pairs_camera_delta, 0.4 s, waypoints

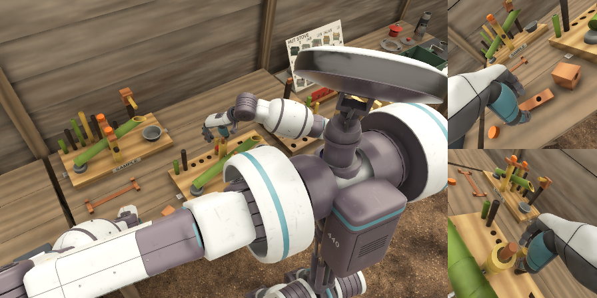R -34 -38 1455, -1 65 76, -89 -35 28, 35, tips 21 30 153, 30 86 155, 6 85 154. L -326 300 1264, -1 65 76, 45 68 -57, 46, tips 21 -24 154, 30 -91 155, 6 -91 155. Base. Camera 1985, 1 -65 -76

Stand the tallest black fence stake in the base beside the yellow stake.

R: position x=+0 y=-13 z=-15 grip=+1 thumb thumb_x=+1 thumb_y=+0 thumb_z=+0 index index_x=+0 index_y=+0 index_z=+0 middle middle_x=+0 middle_y=+0 middle_z=+0 | L: position x=+0 y=+0 z=+0 grip=-1 thumb thumb_x=+0 thumb_y=+0 thumb_z=-1 index index_x=+0 index_y=+0 index_z=+0 middle middle_x=+0 middle_y=+0 middle_z=+0
